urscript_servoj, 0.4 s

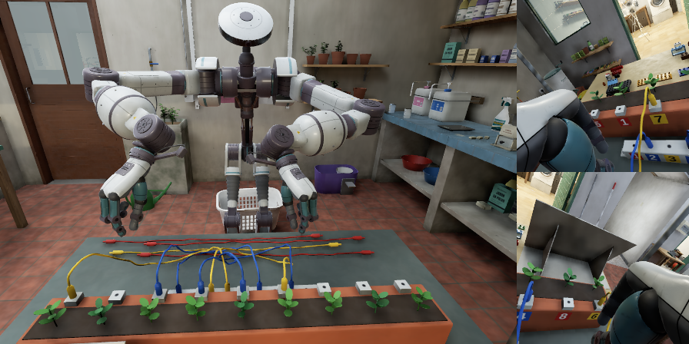R joints 116 46 -106 92 45 -70 92, 885 -313 220, 14 -6 -99, 83 -53 15, 2, tips 22 42 153, 24 75 155, 9 54 93. L joints 99 35 -86 97 32 -89 98, 840 131 179, 16 3 -99, -83 -53 -15, 2, tips 21 -42 153, 24 -75 155, 9 -54 93. Torso joints 481. Base. Camera 1457 -15 602, -92 5 -39, 5 100 0
servoj([2.0312, 0.8102, -1.8427, 1.5985, 0.7832, -1.2268, 1.5979]) # right
rq_move(250) # right
set_thumb([0.022, 0.042, 0.153]) # right
set_index([0.024, 0.075, 0.155]) # right
set_middle([0.009, 0.054, 0.093]) # right
servoj([1.7199, 0.6076, -1.5022, 1.6957, 0.5598, -1.5472, 1.7021]) # left
rq_move(251) # left
set_thumb([0.021, -0.042, 0.153]) # left
set_index([0.024, -0.075, 0.155]) # left
set_middle([0.009, -0.054, 0.093]) # left
set_torso([0.481])
set_base([0.000, 0.000, 0.0000])

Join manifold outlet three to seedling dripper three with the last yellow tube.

servoj([2.0761, 0.8673, -1.9607, 1.7483, 0.6615, -1.3482, 1.4627]) # right
set_thumb([0.021, 0.041, 0.153]) # right
set_index([0.024, 0.075, 0.156]) # right
servoj([1.7877, 0.6574, -1.6201, 1.7988, 0.5382, -1.6819, 1.5081]) # left
set_thumb([0.022, -0.042, 0.153]) # left
set_torso([0.480])
set_base([0.000, 0.000, 0.0001])
